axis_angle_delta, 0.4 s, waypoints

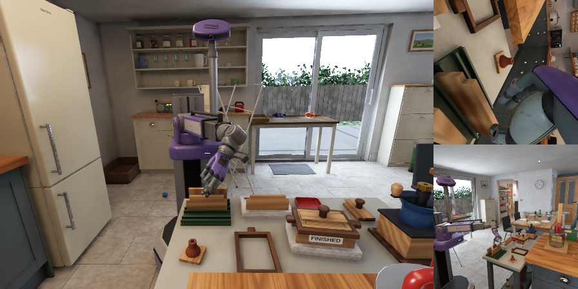R 689 85 96, -8 -60 -79, 99 -11 -1, 32, tips 15 24 122, 23 71 123, 6 71 123, -8 32 78, -18 32 70. Base. Camera 1366 69 458, -96 8 -28, 9 100 -2

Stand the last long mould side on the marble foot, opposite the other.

position: -0.1 0.1 -1.5; rotation: -0.32 -0.93 -0.19 0.3; gripper: 2.5; thumb: 0.0 0.5 0.0; index: 0.0 -0.3 0.0; middle: 0.0 -0.5 0.0; ring: 0.0 0.0 0.0; little: 0.0 0.0 0.0
base: 0.0 0.0 0.0
